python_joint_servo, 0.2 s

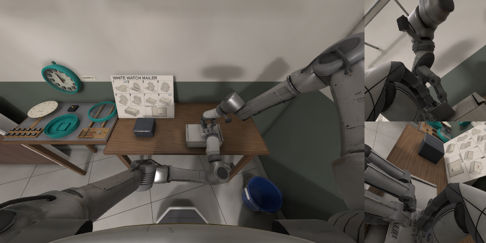R joints 94 49 -138 98 11 9 76, 601 -160 882, -4 -10 -99, 33 94 -11, 9, tips 16 37 134, 25 61 135, 7 63 135, -11 66 132. L joints 37 -3 -89 70 -58 -97 106, 543 -158 898, 86 8 -50, -50 -5 -86, 18, tips 15 -30 135, 24 -65 136, 6 -65 135, -11 -66 131. Torso joints 783. Base. Head 0 49. Camera 130 -1 1479, 66 0 -75, 0 -100 0
right.servo_j([1.643, 0.857, -2.402, 1.703, 0.194, 0.151, 1.328])
right.gripper.move(0.009)
right.move_thumb(0.016, 0.037, 0.134)
right.move_index(0.025, 0.061, 0.135)
right.move_middle(0.007, 0.063, 0.135)
right.move_ring(-0.011, 0.066, 0.132)
left.servo_j([0.651, -0.053, -1.556, 1.224, -1.015, -1.689, 1.844])
left.gripper.move(0.018)
left.move_thumb(0.015, -0.030, 0.135)
left.move_index(0.024, -0.065, 0.136)
left.move_middle(0.006, -0.065, 0.135)
left.move_ring(-0.011, -0.066, 0.131)
torso.move(0.783)
base.move(0.000, 0.000, 0.000)
head.move(0.000, 0.850)

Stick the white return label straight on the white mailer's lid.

right.servo_j([1.628, 0.843, -2.404, 1.677, 0.198, 0.153, 1.324])
right.gripper.move(0.018)
right.move_index(0.026, 0.072, 0.138)
right.move_middle(0.007, 0.068, 0.138)
left.servo_j([0.652, -0.054, -1.554, 1.226, -1.013, -1.688, 1.841])
left.gripper.move(0.015)
left.move_thumb(0.016, -0.033, 0.134)
left.move_middle(0.006, -0.064, 0.135)
